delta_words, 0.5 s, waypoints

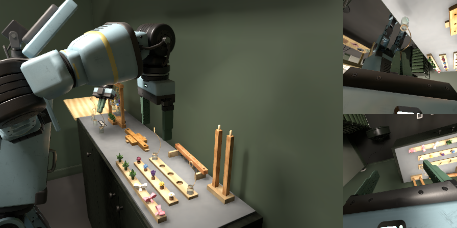R -37 232 607, 0 100 1, -48 -1 88, 110. L -383 421 1341, -18 82 -54, 95 -1 -32, 2. Base. Camera 602, 0 31 95, 100 -1 0

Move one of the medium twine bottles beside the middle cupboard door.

R right 0 L left 4 down 5 near 3 ccw 35 close 2
